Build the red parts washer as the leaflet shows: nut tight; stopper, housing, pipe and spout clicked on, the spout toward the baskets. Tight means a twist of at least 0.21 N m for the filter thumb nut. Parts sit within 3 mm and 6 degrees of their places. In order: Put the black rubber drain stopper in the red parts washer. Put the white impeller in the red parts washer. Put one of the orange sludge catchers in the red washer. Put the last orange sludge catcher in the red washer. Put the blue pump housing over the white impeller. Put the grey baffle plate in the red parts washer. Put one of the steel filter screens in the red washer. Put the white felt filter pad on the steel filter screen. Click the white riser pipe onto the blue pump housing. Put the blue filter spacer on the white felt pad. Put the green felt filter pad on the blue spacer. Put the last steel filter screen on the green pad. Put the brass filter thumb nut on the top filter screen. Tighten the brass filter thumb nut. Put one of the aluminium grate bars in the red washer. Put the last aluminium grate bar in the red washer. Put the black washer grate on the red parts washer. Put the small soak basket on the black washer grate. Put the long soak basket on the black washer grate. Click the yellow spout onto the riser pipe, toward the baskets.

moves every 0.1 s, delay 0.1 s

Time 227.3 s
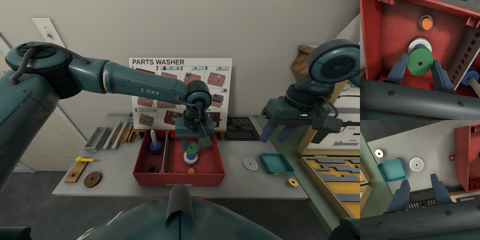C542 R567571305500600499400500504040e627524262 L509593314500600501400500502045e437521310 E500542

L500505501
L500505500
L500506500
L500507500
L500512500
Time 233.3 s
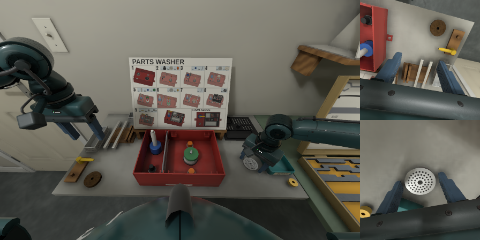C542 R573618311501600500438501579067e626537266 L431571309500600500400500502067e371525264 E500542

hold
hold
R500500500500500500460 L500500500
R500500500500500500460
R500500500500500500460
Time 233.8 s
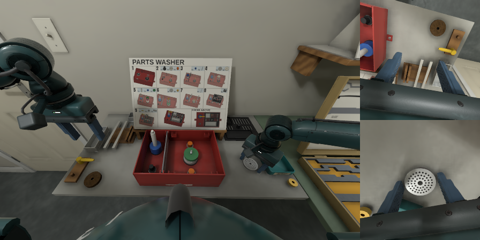C542 R573618311500600500438500579059e626536267 L431571309500600500400500502067e371524264 E500542

R500500500500500500460
R500498500500500500490
R499489500500500500490
R497478501500499500490
R490466501500496500500
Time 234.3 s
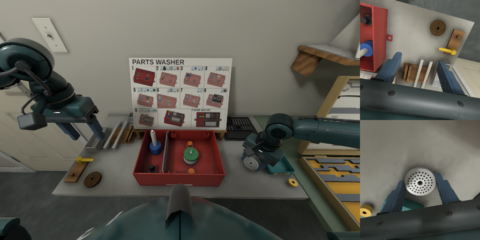C542 R572615311500600500438500579054e626536266 L431571309500600500400500502067e371524264 E500542

R481459501500492500500
R470457501500488500500
R463460502499486500500
R458464502499483500500e479479530
R455467502500482500500e474477532
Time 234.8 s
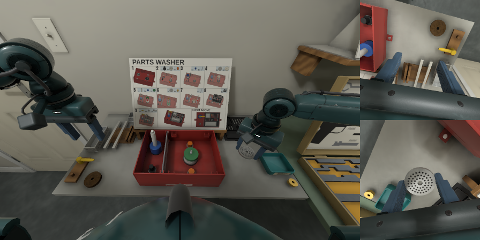C542 R559595312501600500425501566054e623530272 L431571309500600500400499502067e371524264 E500542

R453472502500481501500e470479532
R452476502500481501500
R452481502500481501500
R452485501500481500500
R451491501500481500500
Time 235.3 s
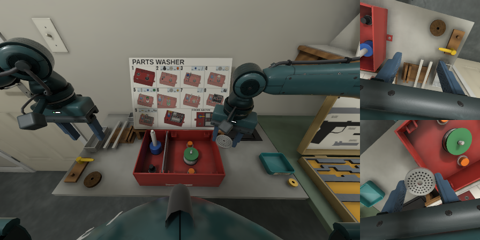C542 R535582313500600500407500536054e607519288 L431571309499600500400499502067e371524264 E500542

R452498501500481501500
R455510502499482501500e461501523
R461520502500484501500
R475526500500490501500
R489527500500495501500
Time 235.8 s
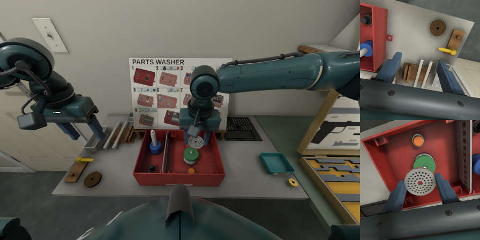C542 R512585314500600500400500506054e586519302 L431571309499600500400499502067e371524264 E500542

R498520500
R500512500
R500505500
hold
hold
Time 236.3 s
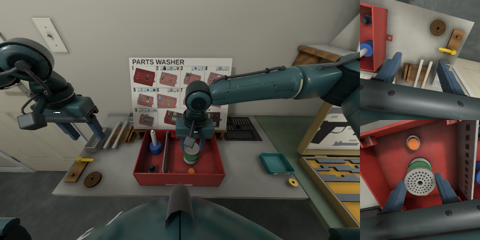C542 R511593314500600499400500504054e583524304 L431571309500600500400500502067e371524264 E500542

hold
R500502500
R501504500
R501505499
R500505500
R500506500
R500506500
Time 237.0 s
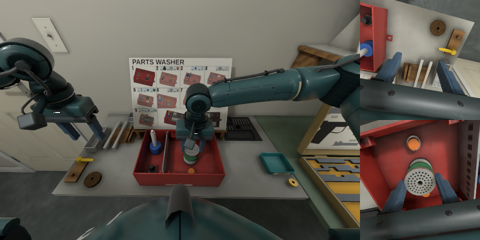C542 R511595314500600499400500504054e583525304 L431571309500600500400500502067e371524264 E500542

R500508500
R500511500
R500512500
R500510500
R500505500
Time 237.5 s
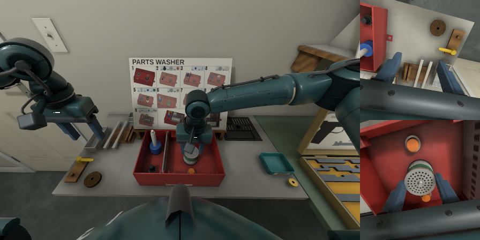C542 R511599314500600499400500504054e583527305 L431571309500600500400500502067e371524264 E500542

R500502500
hold
hold
R500502500500500500510
R500502500500500500508
hold
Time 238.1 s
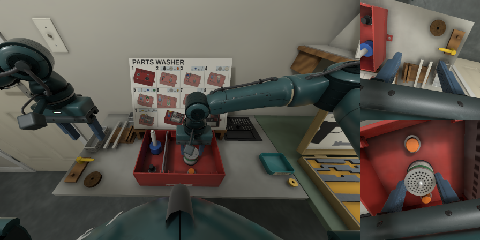C542 R511601314500600500400500504059e583528305 L431571309500600500400500502067e371524264 E500542

hold
R501492499
R503478499e504485496
R513468497
R529467494
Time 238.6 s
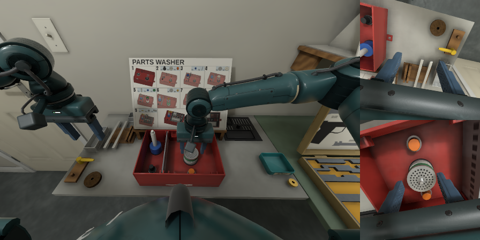C542 R512595314500600500400500504062e584526304 L431571309500600500400500502067e371524264 E500542

R543474490500500499500
R551481489
R554490487
R556496487e549504459
R557500487500500499500e548507454
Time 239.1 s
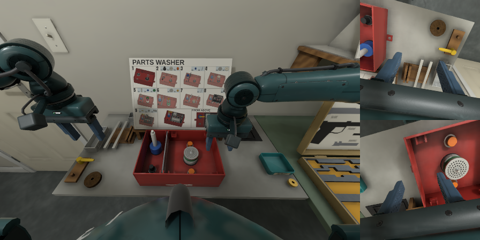C542 R535585308500600500400500504062e604521291 L431571309500600500400500502067e371524264 E500542

R556503487e544513451
R556505487e540516447
R557507487
R556509488
R555511487
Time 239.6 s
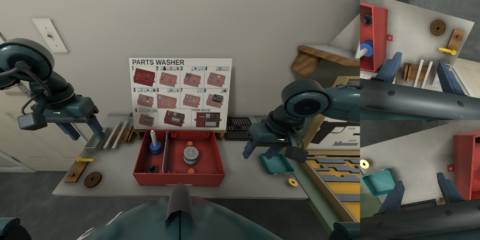C542 R564587301499600500400499503062e626528264 L431571309500600500400500502067e371524264 E500542

R555513487500501498500
R555516487
R554519487
R552522488
R543526490e497514464
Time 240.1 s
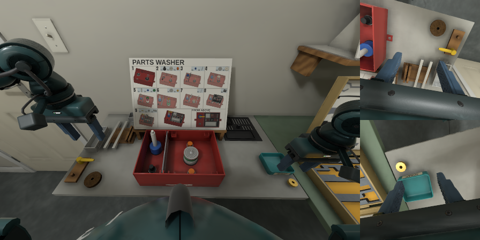C542 R591595294500600501400500504062e633540234 L431571309500600500400500502067e371524264 E500542

R529529493
R516523497
R507512499
R502503500500500499500
hold
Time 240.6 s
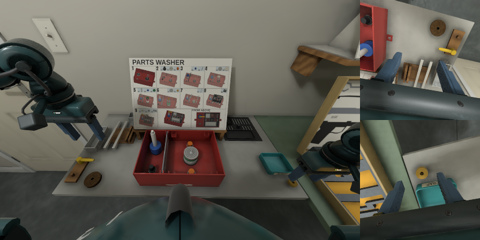C542 R602606291500600501400500504062e633544223 L431571309500600500400500502067e371524264 E500542

hold
R500500500500500500482
hold
hold
hold
